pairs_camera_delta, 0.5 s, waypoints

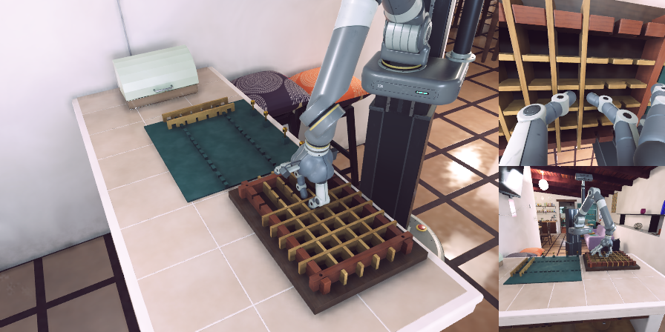R 163 85 1112, -1 73 69, -45 -62 65, 18, tips 0 -23 176, 30 120 161, 0 19 178, -30 122 160. Base. Camera 794, -6 -81 -58

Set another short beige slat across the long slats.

position x=-41 y=-57 z=+40 rotation rx=+0.2 ry=+0.0 rz=-0.1 grip=-7 thumb thumb_x=+0 thumb_y=+4 thumb_z=-1 index index_x=+0 index_y=+4 index_z=-4 middle middle_x=+0 middle_y=-2 middle_z=+0 ring ring_x=+0 ring_y=+3 ring_z=-2 | base forward=+0 left=+0 turn_left=+0.0
